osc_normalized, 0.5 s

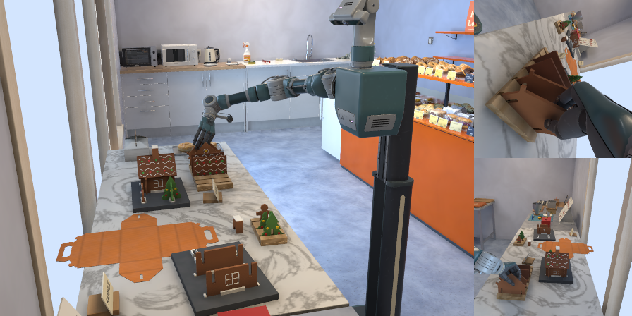R 544 -486 92, 45 11 -89, -6 99 9, 1, tips 15 38 125, 21 53 126, 4 54 125, -14 52 123, -28 50 109. Base. Camera 786 1421 630, -19 -94 -29, -98 21 -2

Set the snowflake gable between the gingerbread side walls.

[-0.004, -0.001, 0.150, -0.006, 0.012, -0.012, 1.00, 0.000, 0.000, 0.000, 0.000, 0.000, 0.000, 0.000, 0.000, 0.000, 0.000, 0.000, 0.000, 0.000, 0.000, 0.000, 0.000, 0.000, 0.000]
